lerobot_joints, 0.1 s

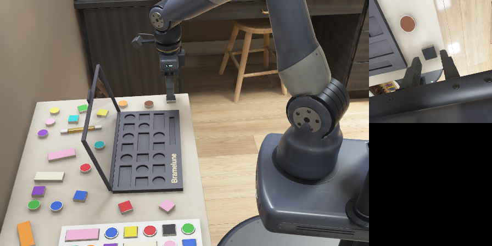R joints 28 32 93 0 55 -40, 432 -201 47, -1 0 -100, 21 -98 0, 37. Torso joints 409. Base. Camera 252 829 781, 10 -76 -64, -99 -13 -1
{"j1.pos": 28.4, "j2.pos": 32.0, "j3.pos": 93.4, "j4.pos": 0.0, "j5.pos": 55.1, "j6.pos": -40.2, "grip.pos": 33, "t1.pos": 409.3, "forward.pos": 0.0, "left.pos": 0.0, "turn_left.pos": 0.0}

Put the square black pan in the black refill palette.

{"j1.pos": 28.5, "j2.pos": 32.4, "j3.pos": 94.2, "j4.pos": 0.3, "j5.pos": 53.5, "j6.pos": -41.0, "grip.pos": 33, "t1.pos": 409.2, "forward.pos": 0.0, "left.pos": 0.0, "turn_left.pos": 0.0}
